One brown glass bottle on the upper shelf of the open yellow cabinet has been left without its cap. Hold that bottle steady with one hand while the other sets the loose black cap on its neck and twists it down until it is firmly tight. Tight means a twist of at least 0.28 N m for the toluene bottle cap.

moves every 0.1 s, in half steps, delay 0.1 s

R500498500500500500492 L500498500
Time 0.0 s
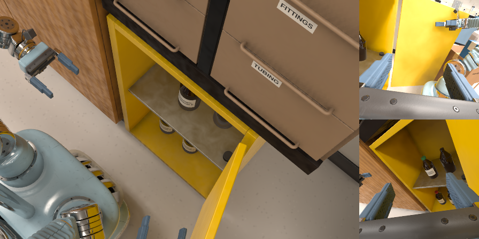C568 R508789291519516597590536476094e423761258 L435792389577513438439491421094e338756371

R497500503498500496500
R496504507495498493484
R493508518488496483500
R491516529482494472492
R487524541474488460500
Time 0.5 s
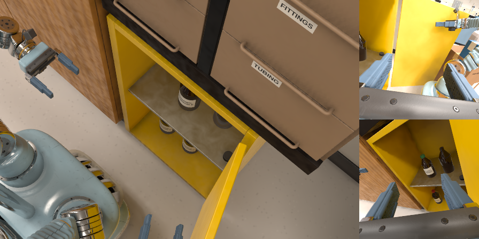C568 R508791294519519596593527476071e422761258 L435792389577513438439491421094e338756372

R486534551466478451491
R487542562459466440500
R489548569456456432492
R491552570453446425500 L506500499502500501500
R496552567455438426500 L514504499503498505500
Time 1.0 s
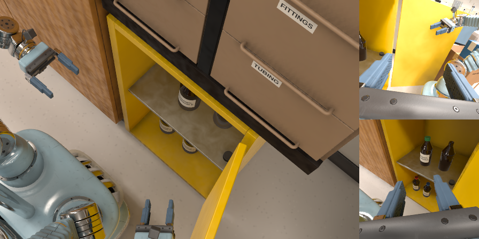C568 R505801308510542590597475502052e420764256 L435792389577513438439491421094e338756372

R504552564455430429500 L531514497507498514500
R512552560457428433500 L551526495509496520500
R519552558459426434500 L575540495511492530500
R524552556462422437500 L597552493516490537500
R529552556463420438500 L614560491519486539500
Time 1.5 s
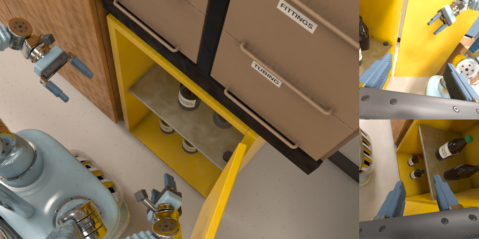C568 R507815324494572569547441565052e435761252 L447799389576530442443487419094e342755375

R535552555463418441500 L624564492519484537500
R540550552463418441500 L625562490517482530500
R546550551464416444500 L625562490515480523500
R550550549465414445500 L614556488513480516500
R553548549465412448500 L597548490511482509500
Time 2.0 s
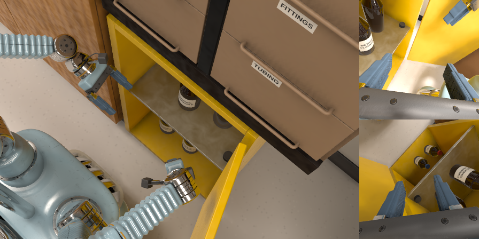C568 R517828337497592538463463585052e458756262 L477815386571557458458486410094e362753388

R554548545463412451500 L572534492509486505500
R557546545460412454500 L546522494507490501500
R559546544457410458500 L524512496
R561546543455410463500
R563548540450410469500
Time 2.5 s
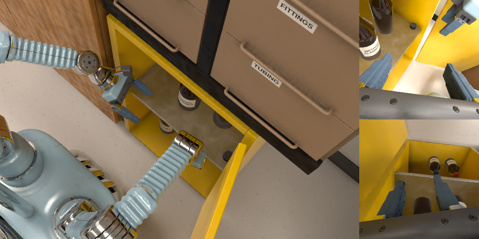C568 R531841349516598510407512535052e476754280 L491822385572561467466490406094e376754393

R564548535447412474500
R565548531440416478500
R568550528436418483500
R566546524436426486500
R561540520441436490500
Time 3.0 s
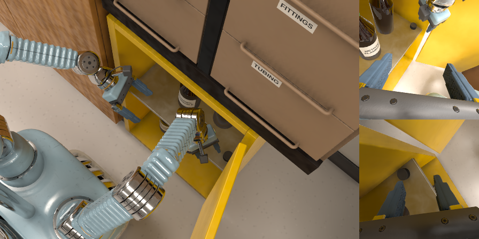C568 R547854358537591482415525453052e491760304 L491822385572561468467490406094e376754393

R551532514448450493500
R542526509456462497500
R531518503467474499500
R520510501479484500500
R511504499490492499500
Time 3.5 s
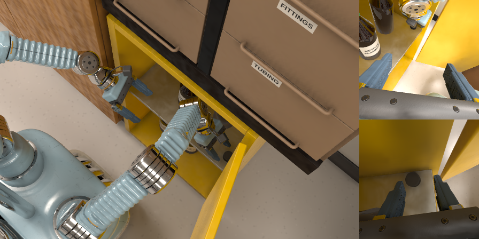C568 R558862362549580465440502420052e499770321 L491822385572561468467490406094e376754393

R504498498496496499500
hold
hold
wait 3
R498494499 L498494499
hold
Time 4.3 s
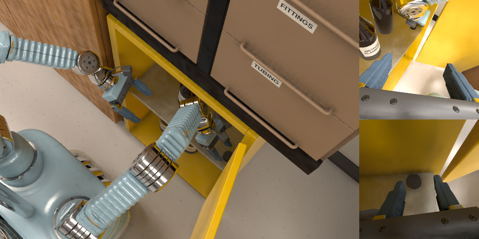C568 R559862362550579464442500418052e500771323 L491822385572561468467490406094e376754393

hold
hold
R504504501
R512514502
R520530504500502500500
R526540503
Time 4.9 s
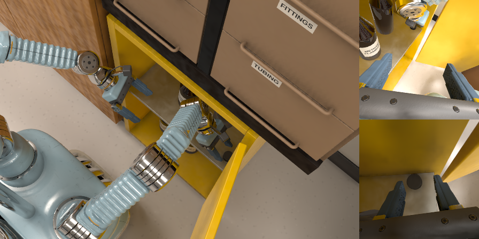C568 R560863362550579464442500418052e500772324 L491822385572561468467490406094e376754393

R524542502
R518534497
R511524496501500498500
R508518496501500498460
R505508497501500498460
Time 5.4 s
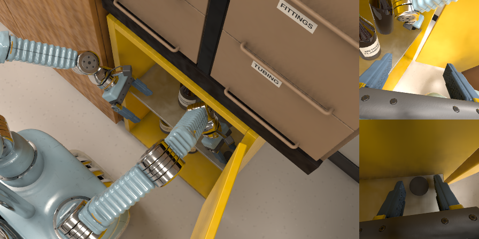C568 R565873362550579464441500419052e504777328 L491822385572561468467490406094e376754393

R501500498500500500460
R498496499500500500463
hold
hold
R494488498
R490476497
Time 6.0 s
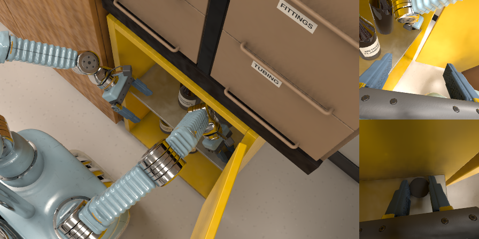C568 R566874361550579464441500419035e505778328 L491822385572561468467490406094e376754393

R478454495
R468436492
R449418489497496497500
R437406489495492496500
R427396488494490498500
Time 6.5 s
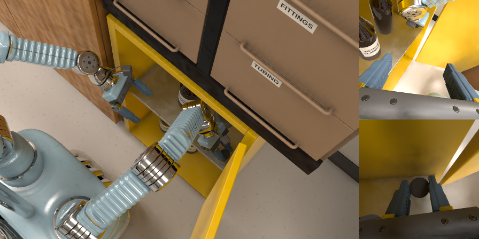C568 R560863360551578464442500418035e500771322 L491822385572561467467490406094e376754393

R423394483494490498500
R427394473497490500500
R433392462500490503500 L500498500
R439392454501488506500 L508502499502498501500
R443394450502488504500 L520508498502496501500
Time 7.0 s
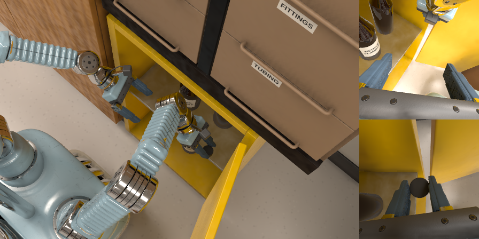C568 R542837355555577468450499413035e486758305 L491822385572561467467490406094e376754393

R444398445502486504500 L539520496504492501500
R447402445502486501500 L559532495506488499500
R454416452502488501500 L583542494508482499500
R464432459502490501500 L602552494511476496500
R475452471 L614558491513464490500
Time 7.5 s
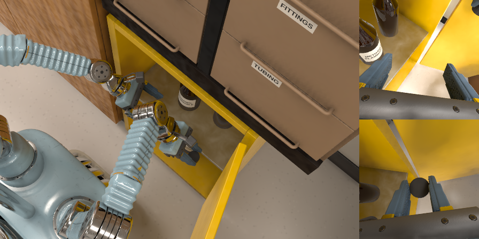C568 R529814342557579476461500408035e473753281 L503828384574563475474493404094e388756394

R486470483500496500500 L616558490514454483500
R492482491 L614554491515444476500
L602548494513438472500
R497496500 L590544495513436469500
L579538496513434466500
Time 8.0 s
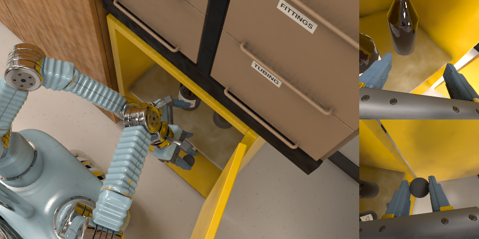C568 R526807338557579478464500407035e469754274 L531843382584553513513504401094e417765386

L567532498513436466500
L551524501514438467500
L536516507513446469500
L522508511512456473500
L511500512508468481500
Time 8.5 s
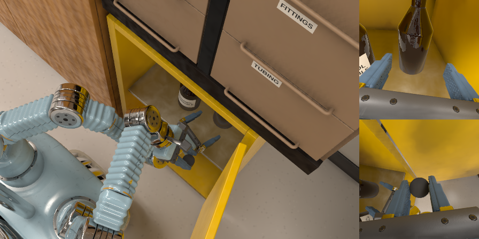C568 R526807338557579478464500407035e469754274 L547851382576527559561504421094e443785367

L502498507505480488500
L499496504502490494500
hold
hold
hold
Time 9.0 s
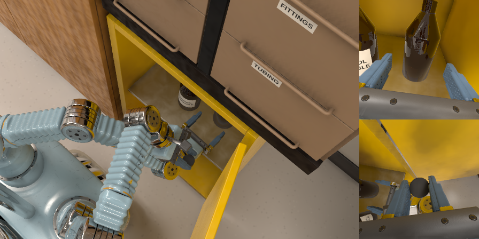C568 R526807338557579478464500407035e469754274 L548851384567518572573500432094e448793361

hold
hold
hold
R496496502
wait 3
L506498505501500498500
L513500513
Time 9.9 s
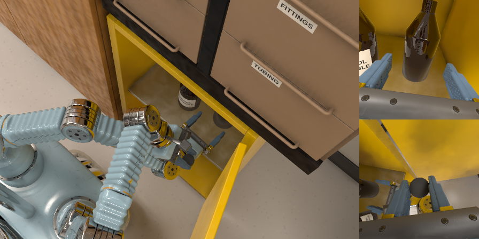C568 R526807338557579478464500407035e470754275 L548851384567518572573500432094e448792361

L527504527
L539508541
L549510554
L552510559
L550508555
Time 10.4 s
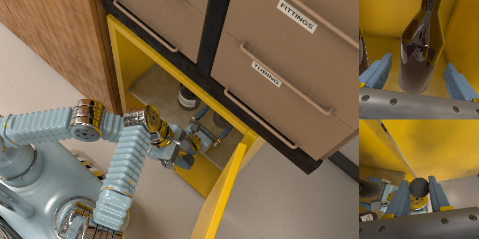C568 R526807338557579478464500407035e470754275 L557853393567517572573500432094e451799364

L544508547
L531504534
L519502524501500498460
L508498509501500498460
L502498504500500500460
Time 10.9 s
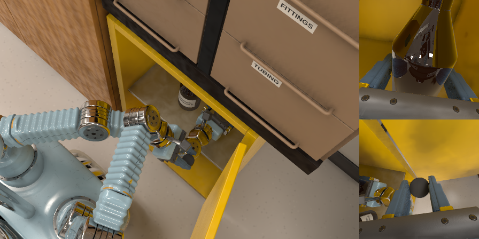C568 R526807338557579478464500407035e470754274 L566856403567517573574500432084e455810368

L500498500500502500490
L498498499500502500490
L498498499500500500490
hold
hold
